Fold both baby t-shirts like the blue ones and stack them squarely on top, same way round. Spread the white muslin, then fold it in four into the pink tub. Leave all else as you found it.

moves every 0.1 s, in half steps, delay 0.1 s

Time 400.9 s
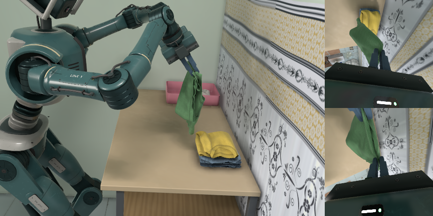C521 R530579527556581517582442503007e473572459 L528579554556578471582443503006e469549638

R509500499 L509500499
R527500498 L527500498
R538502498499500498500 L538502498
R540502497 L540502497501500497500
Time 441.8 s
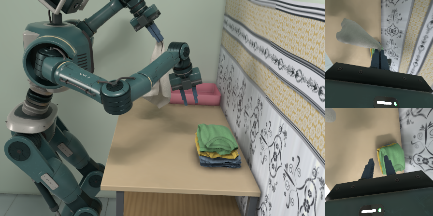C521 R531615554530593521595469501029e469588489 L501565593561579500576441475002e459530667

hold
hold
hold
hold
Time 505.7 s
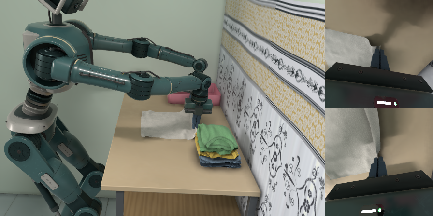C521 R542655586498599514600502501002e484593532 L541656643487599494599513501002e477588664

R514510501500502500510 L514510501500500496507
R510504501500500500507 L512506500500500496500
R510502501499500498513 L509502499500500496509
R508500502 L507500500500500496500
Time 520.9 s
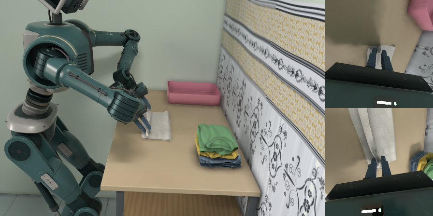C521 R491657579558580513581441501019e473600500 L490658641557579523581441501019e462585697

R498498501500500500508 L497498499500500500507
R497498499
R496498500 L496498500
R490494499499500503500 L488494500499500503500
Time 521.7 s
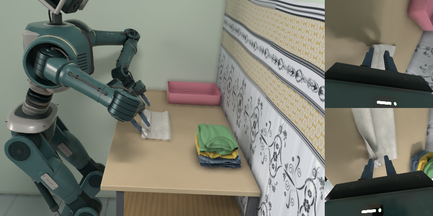C521 R488654579556582513583444501030e474599500 L486655640554581523583444501030e461583698

R496464500500500516500e506468499 L498466497497502518500e494462513
R500460500499500517500 L504462495496502521500
R500458500499500514500 L507458496496502521500
R498472501499500510500 L505470497497502514500
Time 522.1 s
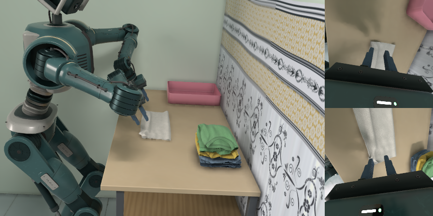C521 R486647579547587513588452501030e475593499 L485648640545587521589454501030e460577700

R500490500
L500500500
hold
R499500503500498500500 L503500501500502500500
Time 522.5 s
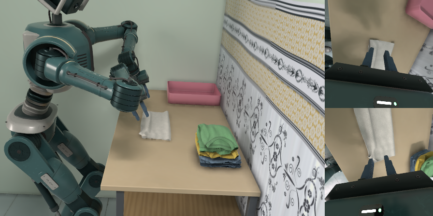C521 R486643579544589512590456501030e475591499 L485644639540590519591459501030e459574701

R497500514495488499500 L515498498502514503500
R496498528487478498500 L531496493502526508500
R496498535485472498500 L538496493502532511500
R496498535484470496500 L538496493503534512500
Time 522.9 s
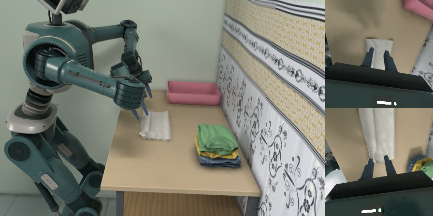C521 R485643583543589512589456513030e477590502 L490643638539591515592463489030e458573701

R496500535484470496500 L536498494503534512500
R498500539483468499500 L536498494502534511500
R499500540483468499500 L533498496502534511500
R499498540485470498500 L531498497504534510500e501486497
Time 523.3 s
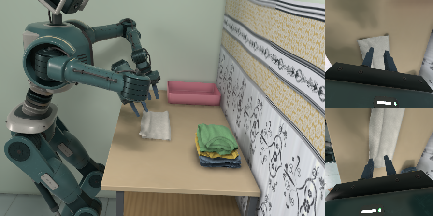C521 R485643590542590511582457537030e481587512 L497643637533594508590471466030e457571702

R497498542484470496500 L528498497504534510500
R497500542484470496497 L525500499502534511500
R498500543484470496500 L523498500502534511500
R498500543485470498500 L521500499502534511500
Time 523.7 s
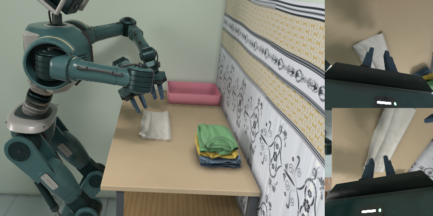C521 R485643599542590509570461559027e484584523 L503643637527596502580478445030e457570702

R498498543485470498500 L518500498502534511500
R498500543485470498500 L516500500503534512500
R499502545485470498500 L513502502504532510500
R500504547485470498500 L512504500504532510500
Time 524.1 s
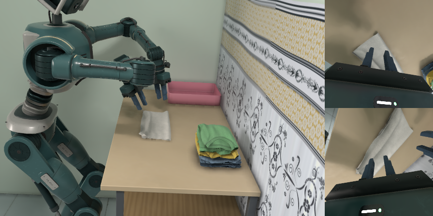C521 R484643608542591507555468577027e485582533 L507643637519598498566485426030e458570701

R503504547485472498500 L511506503502532511500
R503508547485472498500 L509508504502532511500
R504510549486472497500 L509512506502532511500
R505514551486472497500 L509516506504532510500
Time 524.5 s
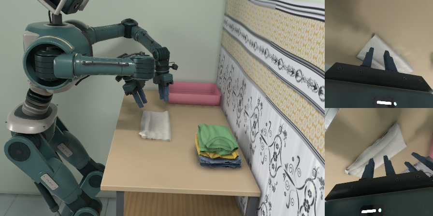C521 R485644618542591506537477590027e485580544 L509644638511599496548491413030e460571699

R506516552485470498500 L510518508504532510500e512504485
R507518554485470498500 L507520507502532511500
R507518554485472498500 L506520510502532511500
R507520554486472497500 L505520511502532511500
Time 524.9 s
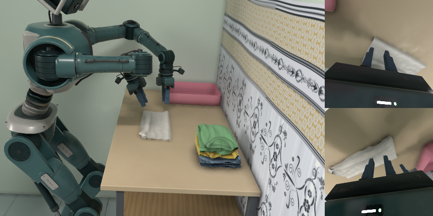C521 R487647629543590504516487598027e482580555 L510648639503600496527495404030e462573697

R508520556486472497500 L505520511504532510500
R508520551486472497500 L502522511504530510500
R506512534492482498500 L500516507501520506500
R503504512
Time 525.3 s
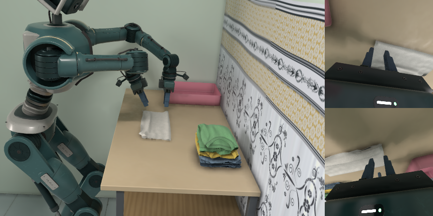C521 R488652640544590503497498600027e478581567 L511653642495600498506498400030e464576695

hold
R499500498500500500500
L500502500
R501510502 L500512500
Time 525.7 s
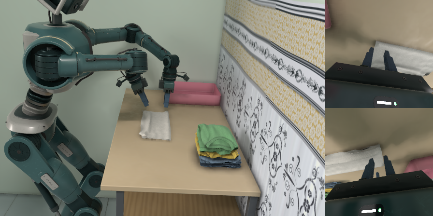C521 R488652641544590504496498600027e478582568 L511653642495600498504498400030e464576695

R503522501 L498524501
R503532501 L499534503
R503534501 L499536503
R501532502 L498536501e502512496
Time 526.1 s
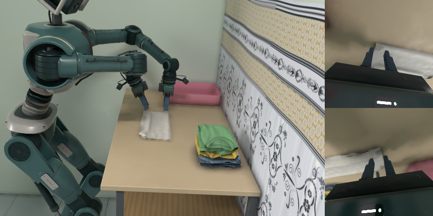C521 R489657641544590503496498600027e477584569 L511658642495600498504498400030e464578694

R503526501 L498530501e502508496
R500516500 L500518500
R500506500
hold
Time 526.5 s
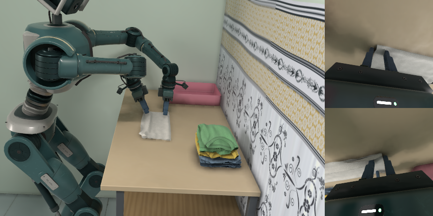C521 R489661641544590503496498600027e477587570 L511663642495600498504498400030e465581694

hold
R500502500 L500502500
R500504500 L500504500
hold
hold
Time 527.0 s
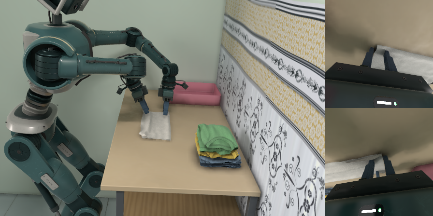C521 R489661641544590503496498600027e476587570 L511663642495600498504498400029e465581693

L500504500
L500506500
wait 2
R502502499500500500496 L499506498501500502494
R501502497500500500491 L499506498501500502489
R500502496 L498506497
R500502496500500500495 L499506498500500500494
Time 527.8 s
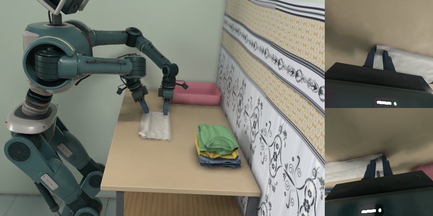C521 R489662641544590503496498600018e476587570 L511663642495600498504498400019e465581693

R501502495 L498506497
R502502496500500500496 L499506498501500502496
R501502495 L500506496
R501502495500500500497 L501506497501500502497
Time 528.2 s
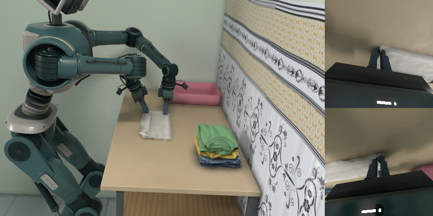C521 R489662640544590503496498600009e477587569 L511663641495600498504498400009e465581693

L500506496
R502502496501500502495
R501502495 L500506496
R501502495
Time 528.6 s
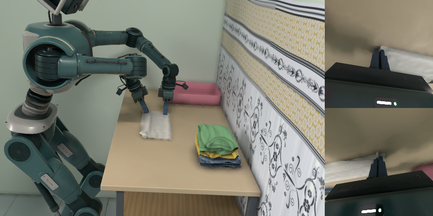C521 R489662639544590504496498600002e478586567 L511663640494600498504498400003e466581692

L500506496
hold
hold
hold
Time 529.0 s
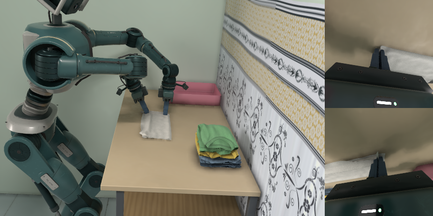C521 R489662638544590504496498600002e478586567 L511663640494600498504498400003e466581692

hold
R500490493 L499494494502500499500
R501478486503500501500 L499480487504500500500
R502464480504500500500 L502464480505500501500
R501462478504500500500 L501458478505500501500
R502464480504500500500 L500460481504500500500
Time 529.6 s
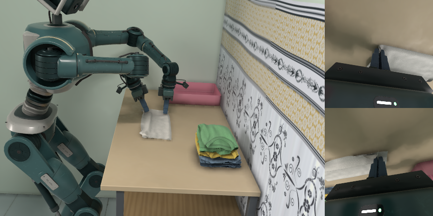C521 R489656635544590506496496600002e480582562 L511658637494600501504501400003e467578689

R501470483504500500500 L500468484504500500500
R500482488 L501480490
hold
R500500500
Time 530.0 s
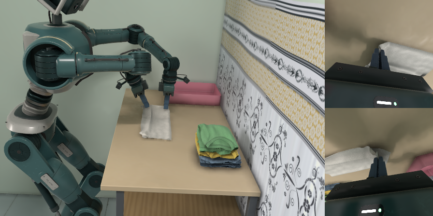C521 R489651632544589508496493600002e481580559 L511653634494600503504503400003e468576688

hold
R501502502 L501504502e502496496
R499514510495500503500 L501516509e498500504
R500526519490500504500 L499528517496500500500e492512514
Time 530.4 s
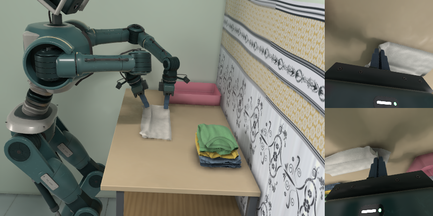C521 R489651632544589508496493600002e481580559 L511653634494600503504503400003e468576688

R499530522489500505500 L497536523e490518518
R499526522488500503500 L499532522495500499500
R499520517486500504500 L501522513495500499500
R499514514489500505510 L499516510496500500500
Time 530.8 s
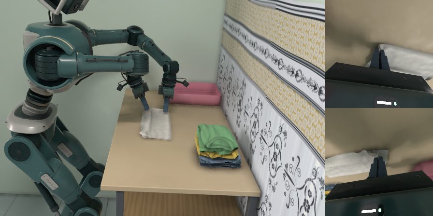C521 R489657636541591501496501600002e478583566 L511659638494600500504500400003e467578690

R499506510492500502507 L500508504
R500502507498500501512
R500500507500500500500
R500498507500500500516
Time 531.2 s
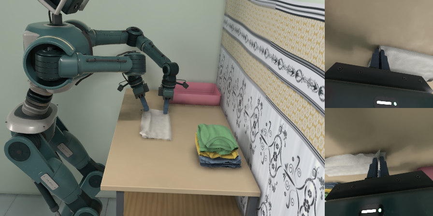C521 R489659639540592495496507600008e476585571 L511661639494600498504498400003e466580692

R498496508
R499496505500500500508
R499494503
R501494502
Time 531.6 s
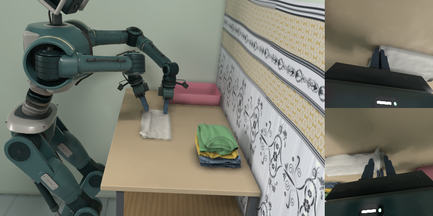C521 R489658640539592495496507600032e475585572 L511661639494600498504499400003e466580692

R501494502
R500498500
hold
hold
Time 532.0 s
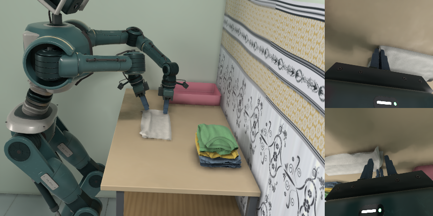C521 R489657641539592495496507600032e475584572 L511661639494600498504499400003e466580692

R502506499
R504510500
R504514500
R503516501
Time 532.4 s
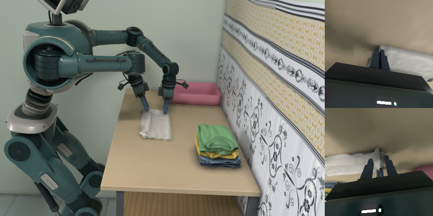C521 R489658640540592495496507600032e475585572 L511661639494600498504499400003e466580692

R503516501
R503512501
R503508501
hold
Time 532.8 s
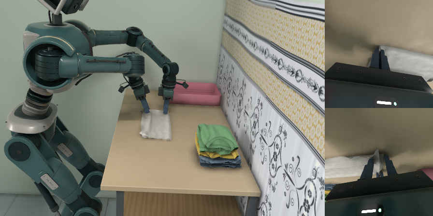C521 R490661640539592495496507600032e475586573 L511661639494600498504499400003e466580692

hold
hold
R500502500
hold
R500502500
hold
hold
R500504500
R500506500
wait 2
R501506497500500500494
R500506496500500500490
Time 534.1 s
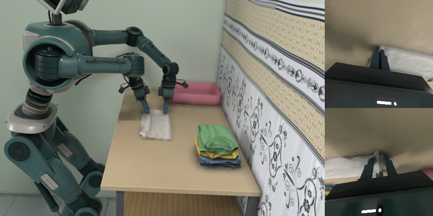C521 R490662641540592496496506600032e475587573 L511661639494600498504499400003e466580692

R501506495498500501500
R502506492498500501493
R502506492
hold
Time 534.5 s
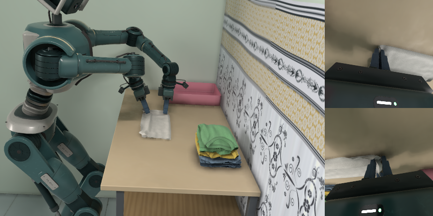C521 R490662640540592496496506600016e475587572 L510661639494600498504499400003e466580692

R500506496
hold
hold
hold
